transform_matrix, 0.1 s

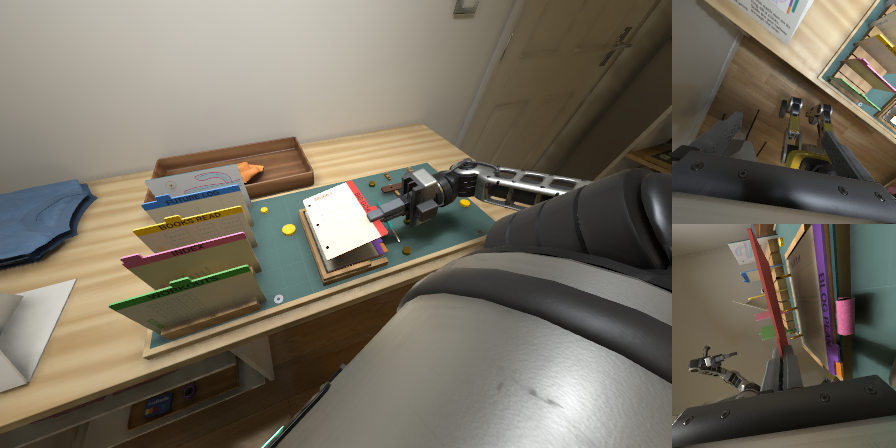R 283 -315 105, 36 91 -21, -8 -20 -98, 2. L 298 248 364, 0 0 -100, 0 -100 0, 110. Base. Head -41 48. Camera 99 -52 427, 51 -45 -74, -66 -75 0
right matrix: 0.931 -0.077 0.356 0.283 -0.365 -0.196 0.910 -0.315 0.000 -0.978 -0.211 0.105; gripper: 0.002
left matrix: 1.000 -0.001 0.000 0.298 -0.001 -1.000 -0.001 0.248 0.000 0.001 -1.000 0.364; gripper: 0.110
base: 0.000 0.000 0.000
head: -0.722 0.830

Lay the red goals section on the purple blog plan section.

right matrix: 0.931 -0.071 0.358 0.282 -0.365 -0.190 0.912 -0.315 0.003 -0.979 -0.203 0.099; gripper: 0.000
